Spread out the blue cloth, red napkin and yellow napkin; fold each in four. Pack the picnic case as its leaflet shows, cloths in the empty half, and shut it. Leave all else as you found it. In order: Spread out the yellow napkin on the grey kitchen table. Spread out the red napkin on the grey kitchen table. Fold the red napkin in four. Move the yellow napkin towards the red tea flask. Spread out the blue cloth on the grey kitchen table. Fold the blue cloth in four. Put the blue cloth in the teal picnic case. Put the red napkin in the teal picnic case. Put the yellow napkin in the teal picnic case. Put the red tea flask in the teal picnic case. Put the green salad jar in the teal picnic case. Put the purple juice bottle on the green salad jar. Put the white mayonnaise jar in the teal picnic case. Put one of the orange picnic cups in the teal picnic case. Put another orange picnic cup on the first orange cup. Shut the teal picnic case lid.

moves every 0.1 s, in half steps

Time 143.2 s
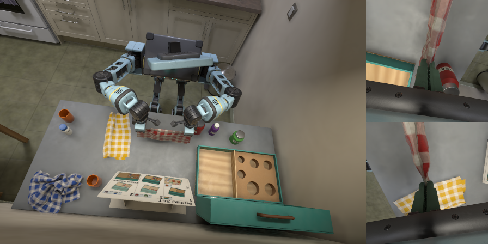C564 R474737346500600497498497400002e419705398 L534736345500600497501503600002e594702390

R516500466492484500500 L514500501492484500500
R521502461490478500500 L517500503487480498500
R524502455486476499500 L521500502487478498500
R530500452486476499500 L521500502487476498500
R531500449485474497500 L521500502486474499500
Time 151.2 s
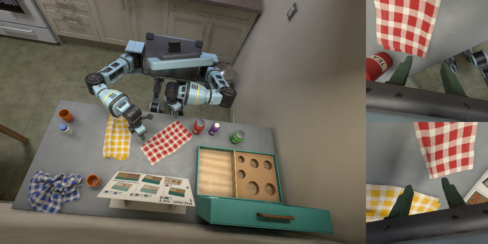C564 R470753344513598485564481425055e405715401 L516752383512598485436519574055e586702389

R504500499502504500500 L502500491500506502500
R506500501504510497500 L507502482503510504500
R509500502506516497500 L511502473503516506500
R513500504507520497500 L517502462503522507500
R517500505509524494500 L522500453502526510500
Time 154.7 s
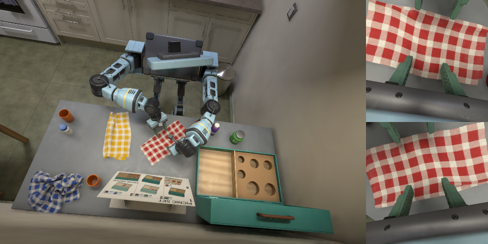C564 R500763354529589465423500436055e411714398 L516762335471589535577500564055e570727382

L500500500
Le502490500
Le504480501
Le502476502
Le500478502
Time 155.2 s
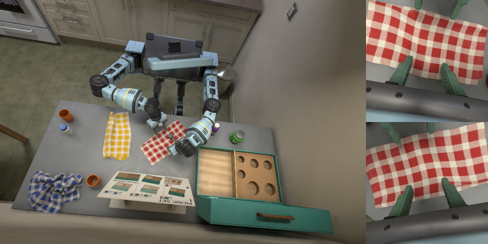C564 R500763354529589465423500436055e411714398 L516762335471589535577500564055e570724382

Le501478504
Le499476504
L500500500e497474505
Le497476507
Le493478503
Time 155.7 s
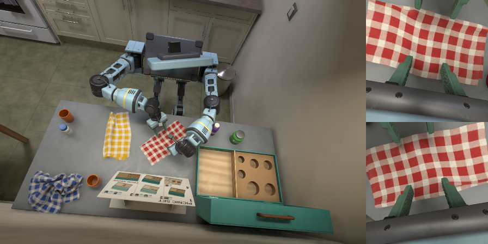C564 R500763354529589465423500436055e411714398 L516762335471589535577500564055e570717383

Le493478505
Re500500502 Le491478506
Re500498502 Le489478506
L502500500e487480507
Le489484504
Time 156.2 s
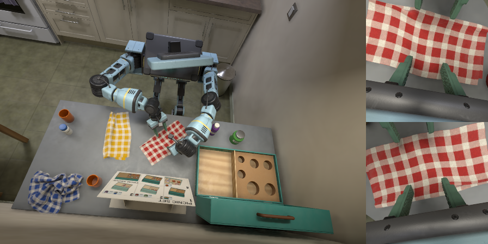C564 R500763354529589465423500436055e411714398 L516762335471589535577500564055e567712384

hold
hold
hold
hold
hold
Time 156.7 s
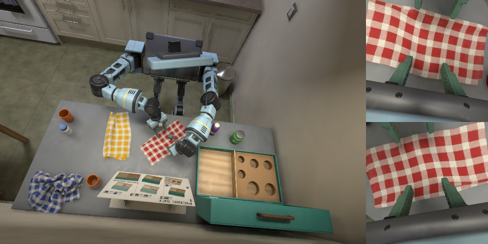C564 R500763354529589465423500436055e411714398 L516762335471589535577500564055e566711385

R500510500 L500510500
R500522500 L500522500
R500532500 L500532500e511520494
R500536500 L500536500
R498540500 L500538502
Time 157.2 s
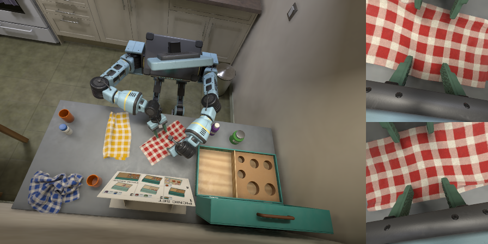C564 R500770354529589465423500436055e411718397 L516769335471589535577500564055e568714384

R498538500 L500536500
R500534500e502510498 L500534500e507524495
R500526500 L500528500e508518499
R500514500 L500514500e502508498
L500504500e502502502
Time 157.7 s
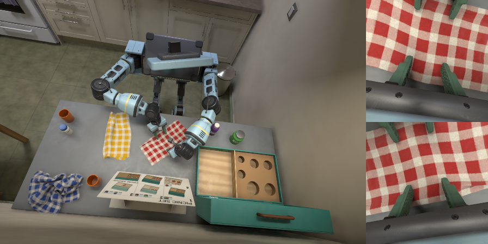C564 R500777354529589465423500436055e411721397 L516775335471589535577500564055e569718383

Le502504500
hold
hold
R500502500 L500504500
R500506500 L500506500
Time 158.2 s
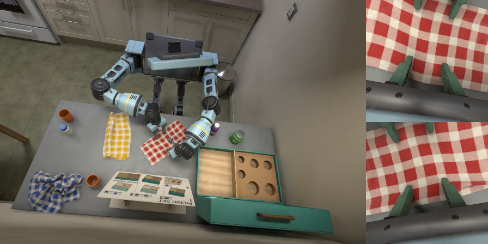C564 R500777354529589465423500436055e411721397 L516776335470589535577500564055e570719383

hold
L500506500500500498500
hold
hold
R500504498500500500494 L500506500502500500494
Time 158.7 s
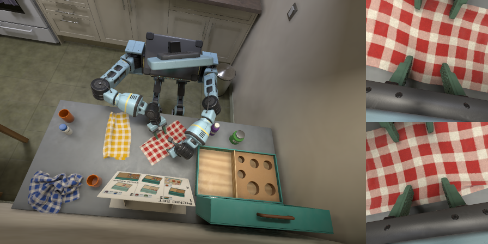C564 R500777354529589465423500436055e411721397 L516776335471589535577501564055e570719383

hold
hold
R500504500
R500504500500500502494 L500506502500500498494
hold
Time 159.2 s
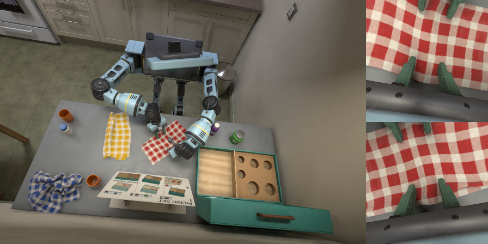C564 R500777354529589465423500436043e411721397 L516776335470589534577501564043e570719383

hold
hold
R500504500500500500494 L500506500502500498494
hold
hold
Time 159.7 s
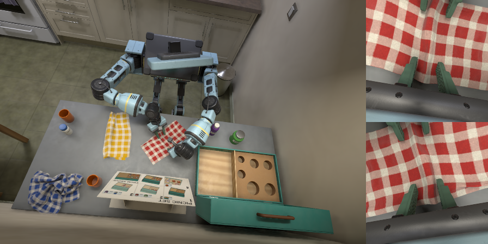C564 R500777354529589465423500436037e411721397 L516776335471589534577501564037e570719383

hold
hold
hold
hold
hold
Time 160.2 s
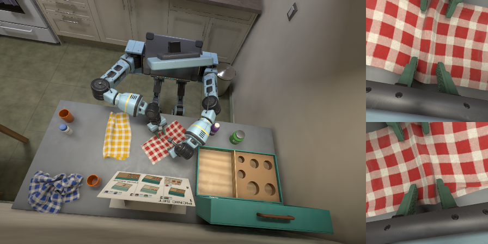C564 R500777354529589465423500436037e411721397 L516776335471589534577500564037e570719383

hold
hold
hold
hold
hold
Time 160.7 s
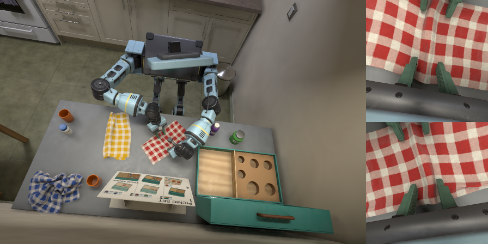C564 R500777354529589465423500436037e411721397 L516776335471589534577500564037e570719383

hold
hold
hold
hold
hold
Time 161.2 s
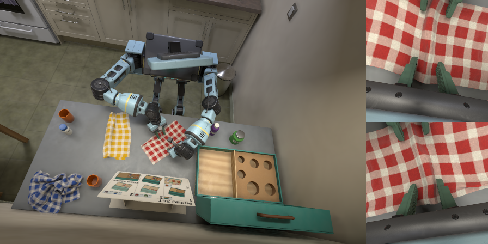C564 R500777354529589465423500436037e411721397 L516776335471589534577500564037e570719383

hold
hold
hold
hold
hold
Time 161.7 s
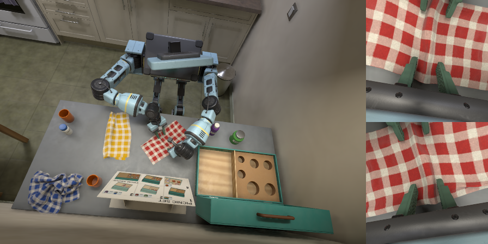C564 R500777354529589465423500436037e411721397 L516776335471589534577500564037e570719383

hold
hold
hold
hold
hold
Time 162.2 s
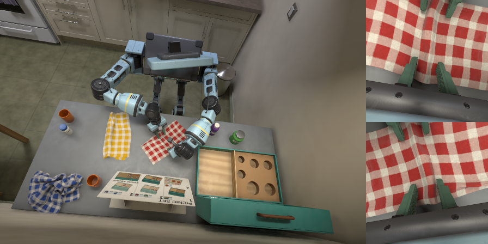C564 R500777354529589465423500436037e411721397 L516776335471589534577500564037e570719383

hold
hold
hold
hold
hold
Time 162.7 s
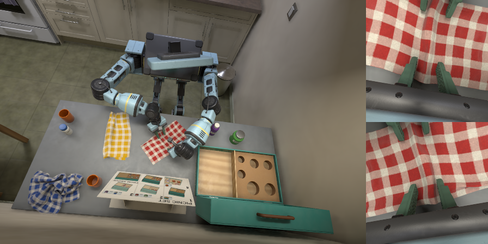C564 R500777354529589465423500436037e411721397 L516776335471589534577500564037e570719383

hold
hold
hold
hold
hold
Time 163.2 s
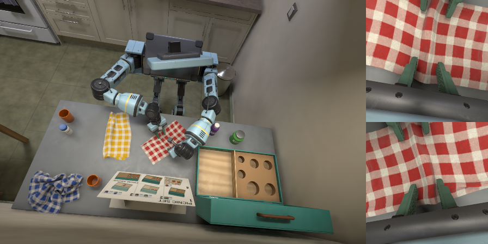C564 R500777354529589465423500436037e411721397 L516776335471589534577500564037e570719383

hold
hold
hold
hold
hold
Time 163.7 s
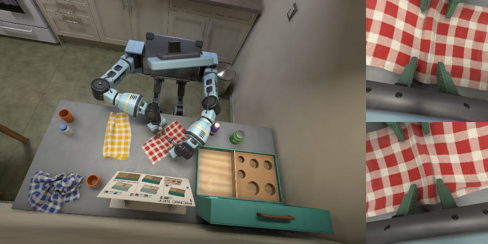C564 R500777354529589465423500436037e411721397 L516776335471589534577500564037e570719383

hold
hold
hold
hold
hold
